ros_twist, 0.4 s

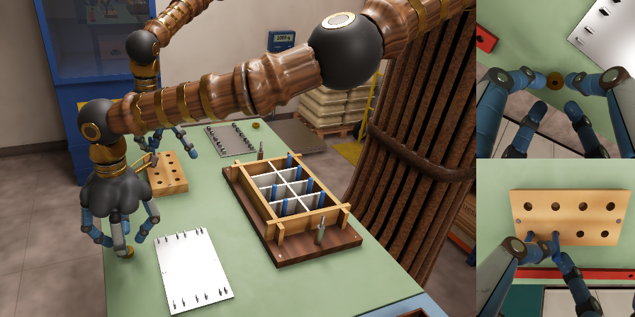R 731 -181 949, 0 0 -100, 71 71 0, 5, tips 0 -12 178, 138 0 164, 0 12 178, -137 0 164. L 843 125 906, -1 0 -100, -99 13 1, 41, tips 0 30 179, 31 0 179, 0 -31 179, -31 0 179. Base. Camera 829 722 1475, -32 -78 -53, -94 35 5

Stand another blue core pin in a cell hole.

right_twist: {linear: {x: -0.001, y: 0.001, z: 0.067}, angular: {x: 0.00, y: 0.00, z: 0.00}}
right_gripper: {position: 0.000}
right_thumb: {thumb_x: 0.000, thumb_y: -0.025, thumb_z: 0.025}
right_index: {index_x: -0.026, index_y: 0.000, index_z: 0.017}
right_middle: {middle_x: 0.000, middle_y: 0.029, middle_z: 0.039}
right_ring: {ring_x: 0.024, ring_y: 0.000, ring_z: 0.016}
left_twist: {linear: {x: 0.000, y: 0.000, z: 0.000}, angular: {x: 0.00, y: 0.00, z: 0.00}}
left_gripper: {position: 0.041}
left_thumb: {thumb_x: 0.000, thumb_y: 0.000, thumb_z: 0.000}
left_index: {index_x: 0.000, index_y: 0.000, index_z: 0.000}
left_middle: {middle_x: 0.000, middle_y: 0.000, middle_z: 0.000}
left_ring: {ring_x: 0.000, ring_y: 0.000, ring_z: 0.000}
cmd_vel: {linear: {x: 0.000, y: 0.000}, angular: {z: 0.000}}
